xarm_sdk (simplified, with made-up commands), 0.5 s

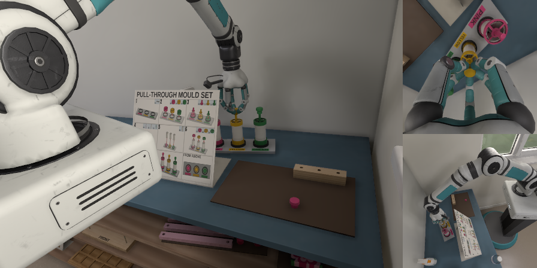R 698 183 159, 1 0 -100, 97 25 1, 18, tips 0 -16 144, 15 -5 144, 10 14 145, -11 14 145, -16 -6 145. Base. Camera -2 -375 495, 61 67 -42, 68 -72 -13
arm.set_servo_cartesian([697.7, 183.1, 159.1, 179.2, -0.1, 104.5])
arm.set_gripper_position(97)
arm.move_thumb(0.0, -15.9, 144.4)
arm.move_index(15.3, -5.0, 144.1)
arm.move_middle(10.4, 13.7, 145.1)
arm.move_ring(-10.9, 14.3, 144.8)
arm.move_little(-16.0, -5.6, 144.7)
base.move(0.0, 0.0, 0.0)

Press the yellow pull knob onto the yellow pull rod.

arm.set_servo_cartesian([697.6, 182.7, 160.1, 180.1, -0.1, 104.5])
arm.set_gripper_position(18)
arm.move_thumb(0.0, -6.0, 139.8)
arm.move_index(1.8, -0.9, 136.2)
arm.move_middle(0.4, 0.0, 135.8)
arm.move_ring(-1.4, 1.9, 136.4)
arm.move_little(-1.0, -0.3, 136.3)
